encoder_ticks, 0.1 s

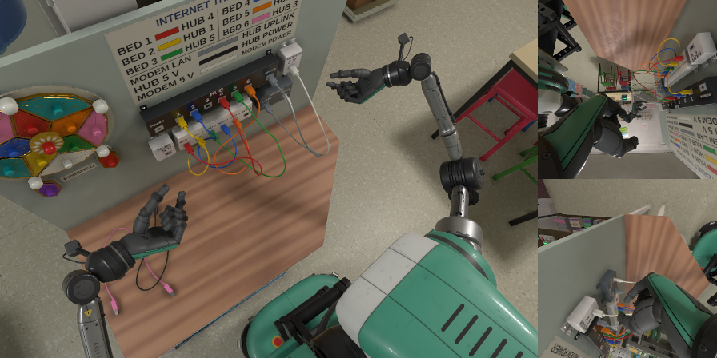R joints 73 59 -27 86 100 -82 145, 621 -289 348, 59 81 -2, 3 -4 -100, 10, tips 15 29 125, 15 65 126, 7 43 74, -9 40 66, -22 39 59. L joints 106 82 -72 98 -22 68 -29, 510 238 440, 50 -80 32, 29 51 81, 17, tips 15 -25 125, 16 -69 125, 6 -43 74, -10 -40 66, -21 -39 60. Torso joints 193. Base. Camera 237 261 1099, 28 -29 -92, -55 -83 9
2877,2719,1737,3025,3184,1115,3701,10,15,29,125,15,65,126,7,43,74,-9,40,66,-22,39,59,3255,2976,1224,3164,1803,2821,1721,17,15,-25,125,16,-69,125,6,-43,74,-10,-40,66,-21,-39,60,193,0,0,2048

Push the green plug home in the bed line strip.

2812,2698,1752,3000,3226,1152,3652,10,15,29,125,15,65,125,7,43,74,-10,40,65,-21,39,59,3255,2976,1224,3164,1802,2820,1722,17,15,-24,124,15,-69,125,6,-43,73,-10,-40,65,-21,-39,60,193,0,0,2048
